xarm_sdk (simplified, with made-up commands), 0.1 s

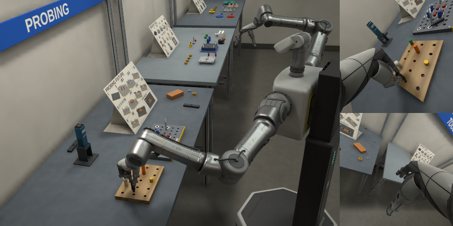R 508 -442 298, 0 0 -100, 100 0 0, 104, tips 9 -10 133, 25 112 135, 7 113 135, -11 113 131. L 440 777 84, 0 1 -100, -96 27 0, 3, tips 16 -37 134, 18 -64 135, 7 -47 75, -11 -44 66. Base. Camera -357 1548 1000, 53 -70 -48, -81 -58 -5
right.set_servo_cartesian([508.3, -441.6, 298.1, -179.9, 0.1, 90.0])
right.set_gripper_position(850)
right.move_thumb(8.8, -9.9, 133.1)
right.move_index(24.9, 112.2, 134.9)
right.move_middle(6.5, 112.7, 135.3)
right.move_ring(-11.4, 113.1, 131.3)
left.set_servo_cartesian([440.3, 777.1, 84.5, 179.9, 0.3, -105.7])
left.set_gripper_position(22)
left.move_thumb(16.3, -36.6, 133.9)
left.move_index(17.8, -63.7, 135.3)
left.move_middle(7.3, -47.3, 75.1)
left.move_ring(-10.7, -43.7, 66.5)
base.move(0.0, 0.0, 0.0)

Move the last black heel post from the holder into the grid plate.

right.set_servo_cartesian([508.3, -442.0, 297.9, -179.9, 0.0, 90.0])
left.set_servo_cartesian([450.5, 750.3, 112.1, 179.8, 0.2, -105.7])
left.set_gripper_position(0)
left.move_thumb(17.2, -47.2, 130.9)
left.move_index(19.1, -53.9, 132.1)
left.move_middle(7.3, -47.4, 72.0)
left.move_ring(-10.7, -44.7, 63.5)
base.move(-0.1, -0.1, 0.0)
